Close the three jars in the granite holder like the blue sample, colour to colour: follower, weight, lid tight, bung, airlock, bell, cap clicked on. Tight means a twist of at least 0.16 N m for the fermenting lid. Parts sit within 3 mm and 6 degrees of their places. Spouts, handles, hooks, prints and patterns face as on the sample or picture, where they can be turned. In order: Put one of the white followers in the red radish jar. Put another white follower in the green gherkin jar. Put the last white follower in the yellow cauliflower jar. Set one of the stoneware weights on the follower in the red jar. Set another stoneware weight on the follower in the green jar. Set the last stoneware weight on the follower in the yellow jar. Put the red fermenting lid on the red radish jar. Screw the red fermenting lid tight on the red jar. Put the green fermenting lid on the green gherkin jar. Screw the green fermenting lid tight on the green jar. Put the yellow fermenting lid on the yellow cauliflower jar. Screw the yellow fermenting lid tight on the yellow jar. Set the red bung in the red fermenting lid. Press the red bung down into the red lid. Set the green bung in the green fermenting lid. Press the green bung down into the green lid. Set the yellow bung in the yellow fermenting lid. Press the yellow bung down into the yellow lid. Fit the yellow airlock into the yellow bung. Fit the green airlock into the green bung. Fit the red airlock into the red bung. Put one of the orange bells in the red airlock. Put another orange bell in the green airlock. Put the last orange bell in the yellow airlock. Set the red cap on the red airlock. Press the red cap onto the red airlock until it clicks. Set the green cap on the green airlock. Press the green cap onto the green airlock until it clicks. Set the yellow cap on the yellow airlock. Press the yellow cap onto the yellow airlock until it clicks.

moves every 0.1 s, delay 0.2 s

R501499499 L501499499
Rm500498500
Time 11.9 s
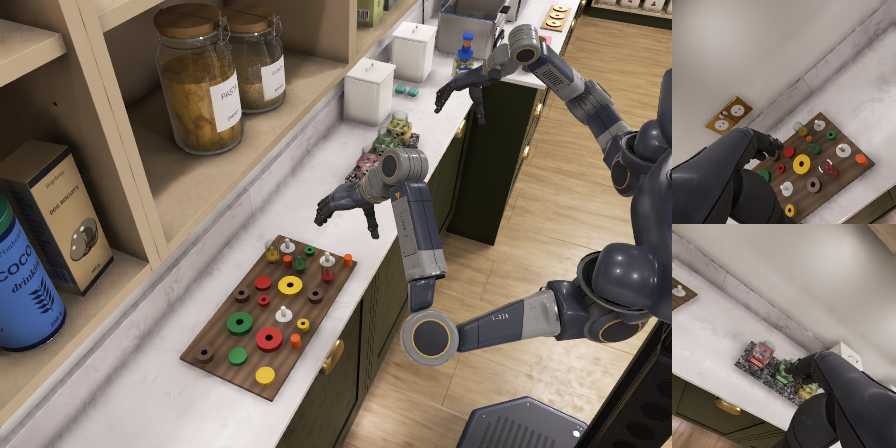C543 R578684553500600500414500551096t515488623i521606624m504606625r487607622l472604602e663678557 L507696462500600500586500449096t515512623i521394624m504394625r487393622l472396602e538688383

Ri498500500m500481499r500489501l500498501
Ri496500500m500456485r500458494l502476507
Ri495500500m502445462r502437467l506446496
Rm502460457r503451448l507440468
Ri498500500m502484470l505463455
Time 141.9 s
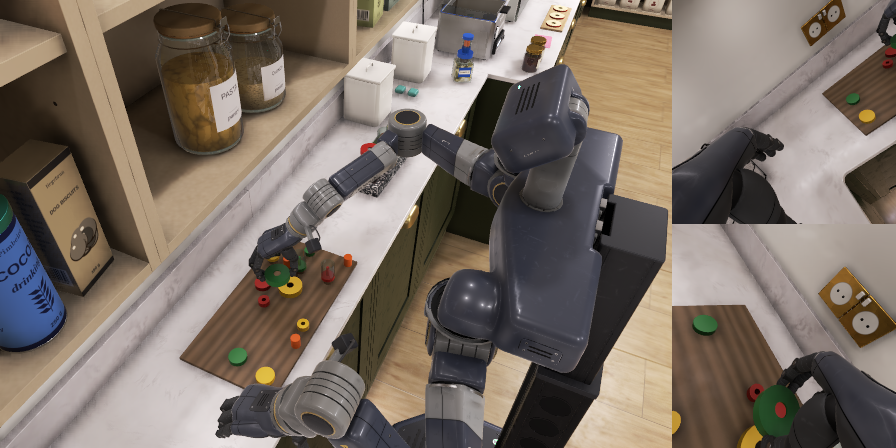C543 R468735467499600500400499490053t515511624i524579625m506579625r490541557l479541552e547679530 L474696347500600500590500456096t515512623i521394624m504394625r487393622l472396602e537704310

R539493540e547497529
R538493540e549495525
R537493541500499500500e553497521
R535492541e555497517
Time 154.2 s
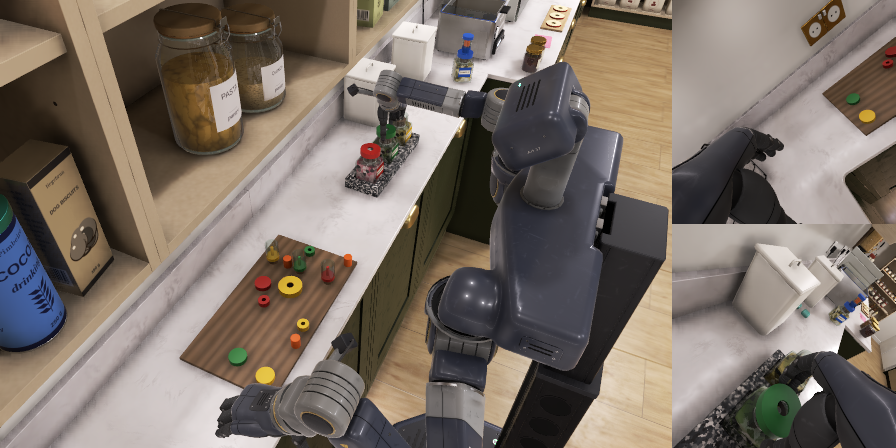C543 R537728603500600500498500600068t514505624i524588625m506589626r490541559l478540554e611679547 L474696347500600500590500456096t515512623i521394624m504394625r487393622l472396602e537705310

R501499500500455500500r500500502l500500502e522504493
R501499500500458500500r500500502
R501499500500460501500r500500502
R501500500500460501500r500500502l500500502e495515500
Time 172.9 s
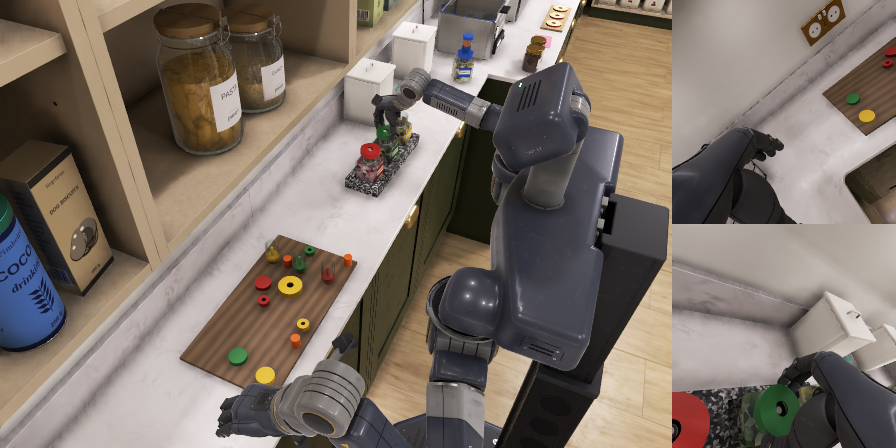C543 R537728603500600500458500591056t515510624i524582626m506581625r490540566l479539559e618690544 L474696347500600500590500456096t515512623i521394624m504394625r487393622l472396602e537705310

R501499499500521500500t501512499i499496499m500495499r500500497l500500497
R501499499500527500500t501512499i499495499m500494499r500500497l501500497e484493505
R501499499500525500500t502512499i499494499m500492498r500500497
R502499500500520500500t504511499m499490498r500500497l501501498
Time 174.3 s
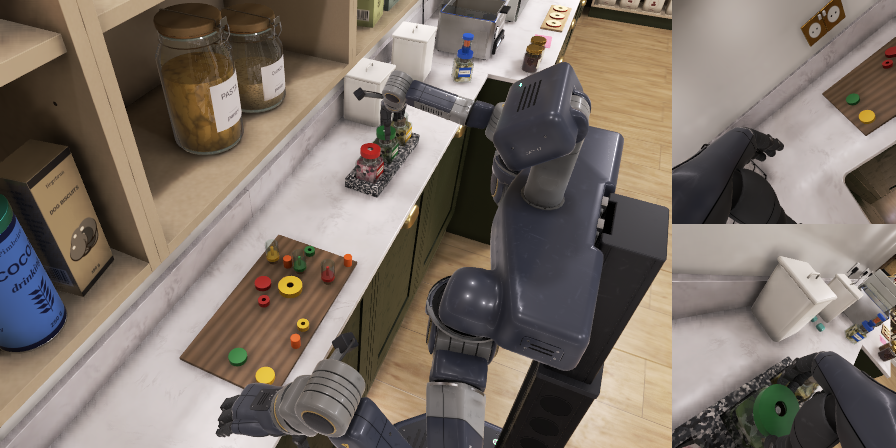C543 R537728603500600500505500600055t511511624i524582626m507582626r490540559l479540553e609687546 L474696347500600500590500456096t515512623i521394624m504394625r487393622l472396602e537705310

Rt502495500i500506500m500505500r500500502l500500502
Rt503496500l501498503
Rr500500502l501498503
Rt502499500i499500500r500500502l501499503
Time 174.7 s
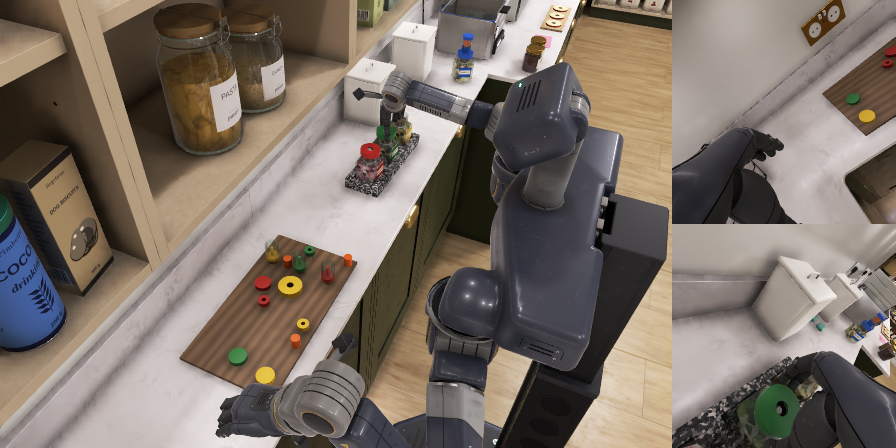C543 R537728603500600500506500600065t512507624i524587626m507587626r490540560l478540555e609687546 L474696347500600500590500456096t515512623i521394624m504394625r487393622l472396602e537705310

R502500500r500500502
Rr500500502
Rr500500502l500500501
hold
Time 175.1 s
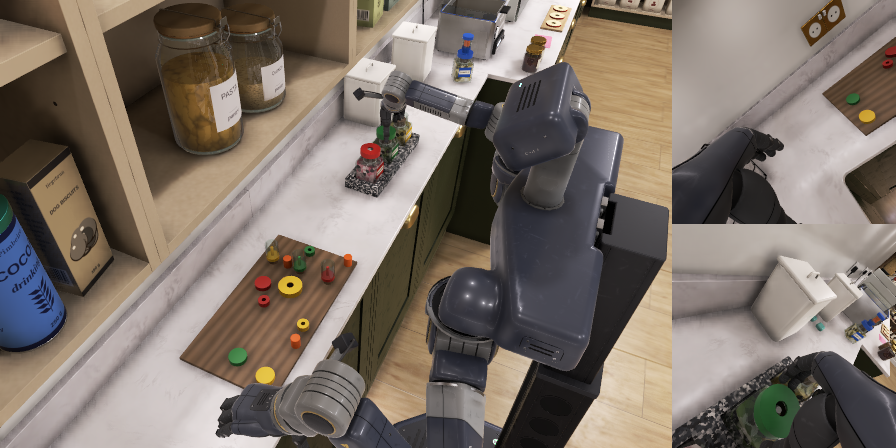C543 R537728603500600500506500600068t515505625i523588626m507588626r491540564l479538558e609688546 L474696347500600500590500456096t515512623i521394624m504394625r487393622l472396602e537705310

Rr500500502l500501501
R501497500t500498500i500502500m500502500
R501490500
R500482496
R500473489500497500500e503486501
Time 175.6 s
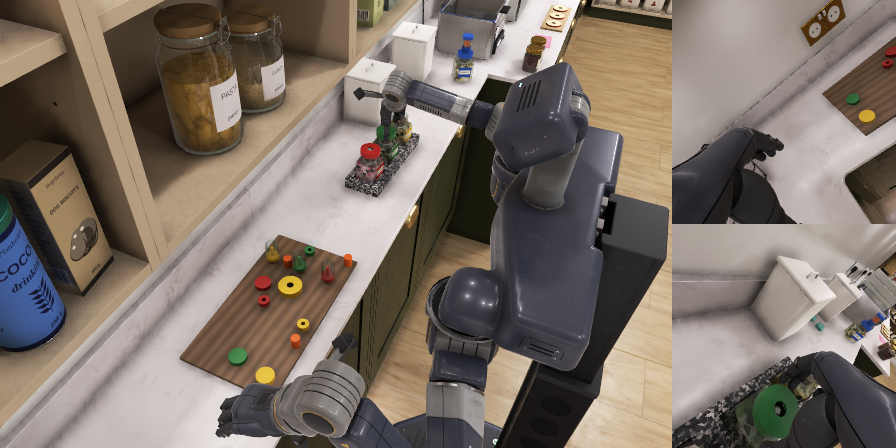C543 R537727603500600500506500600070t514504625i523590626m507590626r491540566l479539559e609687546 L474696347500600500590500456096t515512623i521394624m504394625r487393622l472396602e537705310

R498472479500492500500e508486500
R497485466500486500500e515497497
R495499457500483500500e517504496
R495505454500482500500
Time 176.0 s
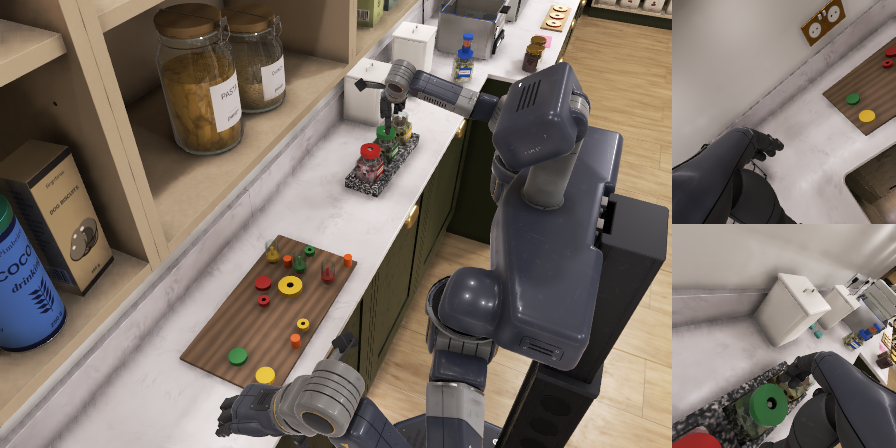C543 R536717594500600500493500600071t514504625i523590626m507590626r491540566l479539559e613683546 L474696347500600500590500456096t515512623i521394624m504394625r487393622l472396602e537705310

R495505453500481500500
R494505454499482500500
R494506454499482500500e509506496
R494506454500482500500e509506496
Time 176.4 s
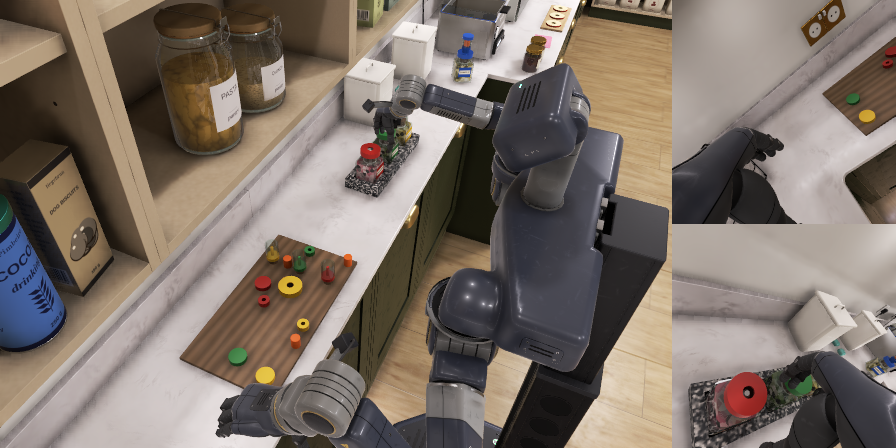C543 R533720573500600500466500594071t514504625i523590626m507590626r491540566l479539559e619687544 L474696347500600500590500456096t515512623i521394624m504394625r487393622l472396602e537705310

R494506454500482500500e506506497
R492506455499481500500e501507498
R491506457499481500500e498507499
R489506457499482500500e493505501
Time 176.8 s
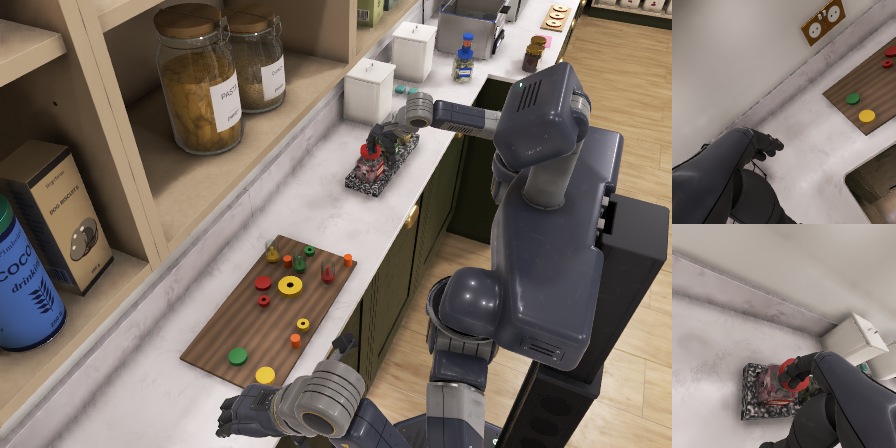C543 R530722553500600501441500581071t514504625i523590626m507590626r491540566l479539559e622690542 L474696347500600500590500456096t515512623i521394624m504394625r487393622l472396602e537705310

R487506458500482500500e490503503
R485506459500482500500e485504504
R484505459499482500500e482504505
R482505460499482500500e480503506
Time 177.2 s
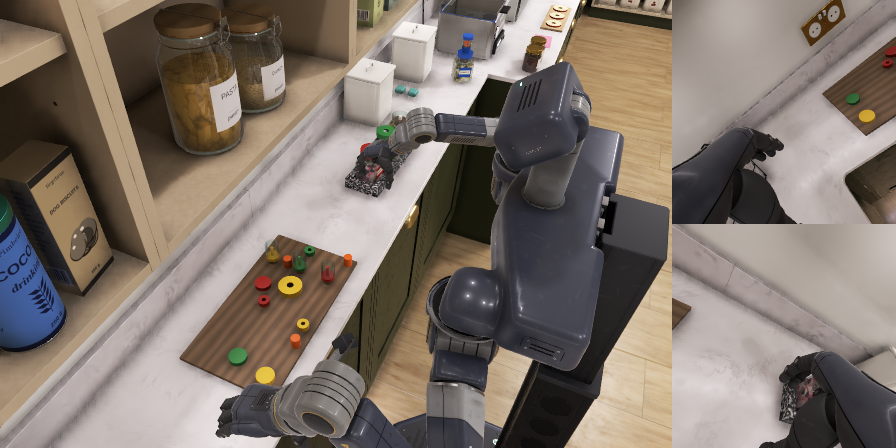C543 R524725534500600501421500561071t514504625i523590626m507590626r491540566l479539559e617692544 L474696347500600500590500456096t515512623i521394624m504394625r487393622l472396602e537705310

R480506461500482500500e475501506
R478506462500482500500
R477505463499482501500
R475505464499482501500
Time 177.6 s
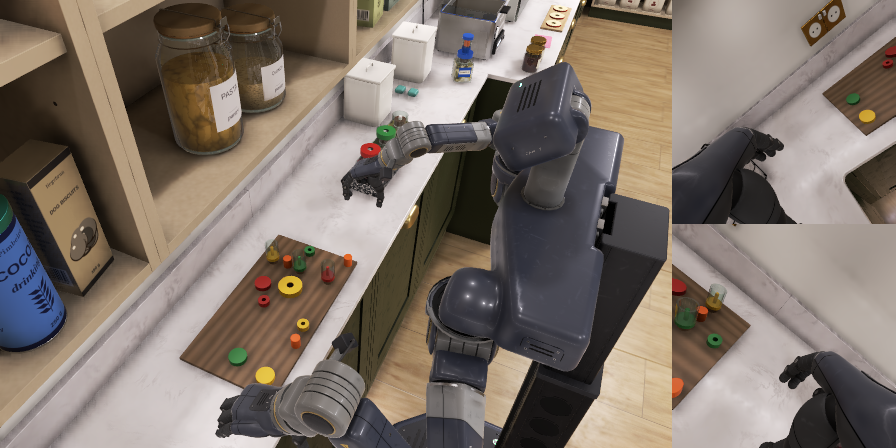C543 R514728516501600501407500536071t514504625i523590626m507590626r491540566l479539559e606692546 L474696347500600500590500456096t515512623i521394624m504394625r487393622l472396602e537705310

R473506465500481500500e464500501
R472506466500482500500e462498499
R471505467500482501500e462500496
R469505467500482501500e462501494
